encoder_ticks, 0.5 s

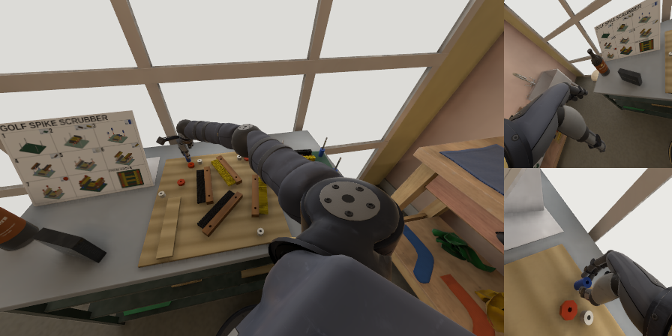R joints 76 31 -87 36 67 -44 32, 762 -386 52, 0 0 -100, 96 -29 0, 16, tips 15 30 124, 23 60 125, 6 62 125, -10 40 64, -21 39 58. L joints 4 118 36 118 110 -79 43, 401 303 462, 0 0 -100, -100 0 0, 96, tips 15 12 123, 21 -106 124, 4 -106 125, -13 -107 122, -28 -104 102. Torso joints 777. Base. Head -52 44. Camera 100 -65 604, 44 -57 -70, -79 -61 0
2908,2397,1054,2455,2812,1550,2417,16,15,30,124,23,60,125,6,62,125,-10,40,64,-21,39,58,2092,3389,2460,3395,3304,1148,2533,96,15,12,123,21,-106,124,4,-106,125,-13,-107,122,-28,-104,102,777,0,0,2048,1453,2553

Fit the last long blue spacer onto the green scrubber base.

2947,2548,1052,2674,2846,1515,2358,1,15,39,122,23,56,124,6,57,123,-10,41,58,-21,39,54,2094,3391,2462,3396,3306,1147,2535,96,15,12,123,21,-106,124,4,-106,125,-13,-107,122,-28,-104,102,777,0,0,2048,1453,2553
